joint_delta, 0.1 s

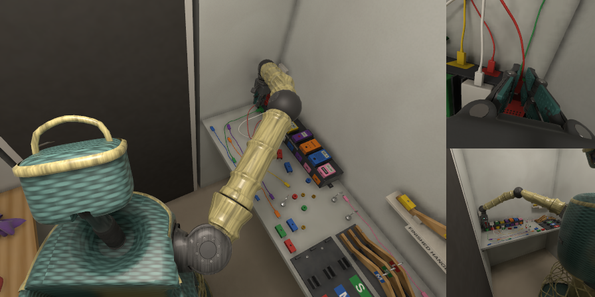R joints 112 31 25 55 -39 -64 64, 947 -498 100, 0 0 -100, 90 44 0, 13. Torso joints 668. Base. Camera -158 -211 1180, 58 -6 -81, -2 -100 6

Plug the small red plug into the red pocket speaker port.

R496500500489501497494494 B500500500
